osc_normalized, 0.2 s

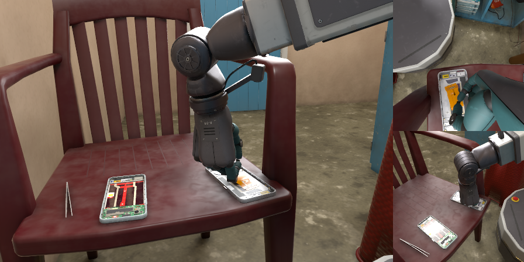R 493 37 479, 10 -74 -66, -27 62 -74, 0, tips 18 37 104, 20 57 104, 7 33 78, -8 30 70, -17 31 62. Camera 186 525 719, 61 -73 -29, -77 -63 -3

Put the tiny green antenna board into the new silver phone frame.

[0.059, 0.037, 0.042, -0.127, -0.321, -0.219, 1.00, 0.000, 0.000, 0.000, 0.000, 0.000, 0.000, 0.000, 0.000, 0.000, 0.000, 0.000, 0.000, 0.000, 0.000, 0.000]
